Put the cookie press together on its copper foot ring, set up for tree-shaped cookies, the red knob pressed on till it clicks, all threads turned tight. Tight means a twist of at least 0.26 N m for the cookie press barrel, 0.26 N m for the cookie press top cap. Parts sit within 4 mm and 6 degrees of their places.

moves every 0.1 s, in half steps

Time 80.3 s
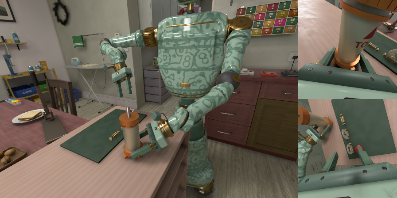C522 R467566417516586452417538540061e428503506 L478594352410542485483499599071e585548397

R490560556480398557500
R493562545481404554500
R497560528485420545500
R502552510490440534500
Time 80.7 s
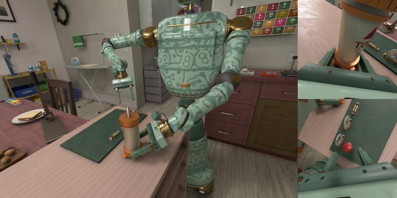C522 R466579425516585450403506478061e429502513 L478594352410542485483499599071e585548397

R504536499495466520500
R503520495
R501508496
hold
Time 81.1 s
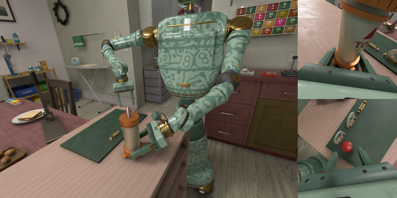C522 R466583424516586451405500469061e429505511 L478594352410542485484499599071e585548397

hold
hold
R502510493
R506524484e495512474
R511540477e496524462
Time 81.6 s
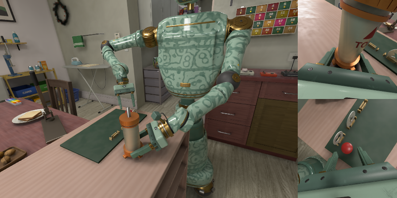C522 R467586422516586451405500469061e428506508 L478594352410542485484499599071e585548397

R510544473
R509538479
R505522486
hold
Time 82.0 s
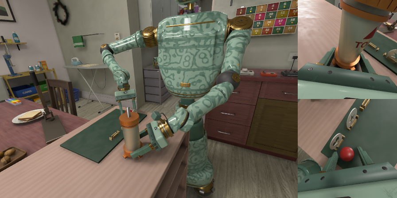C522 R468593418516586451405500469061e428512501 L478594352410542485484499599071e585548398

hold
hold
R502500500500500500460
R502500500500500500460
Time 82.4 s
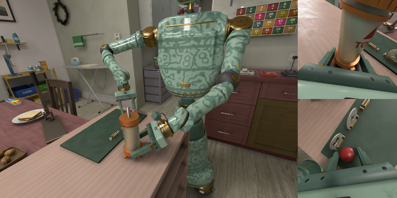C522 R468593418516586451405500469041e428512501 L478594352410542485484499599071e584548398

R500500500500500500460
R500500502500500500490
R500500502500500500490
R500500502500500500490
R500500500
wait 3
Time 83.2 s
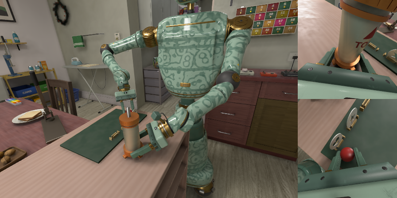C522 R468593418516586451405500469039e428512501 L478594352410542485483499599071e584548398

hold
R500486500
R502466500
R502434493500504500500
R504406484500510500500
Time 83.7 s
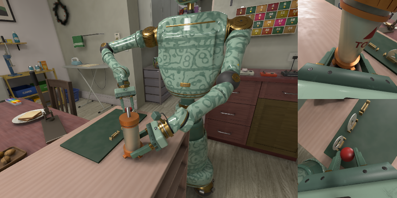C522 R468587417516586451405500470039e428509503 L478594352410542485484499599071e584548398

R508392465500514500500
R513388445500516500500
R516396428500518500500
R519404414500518500500
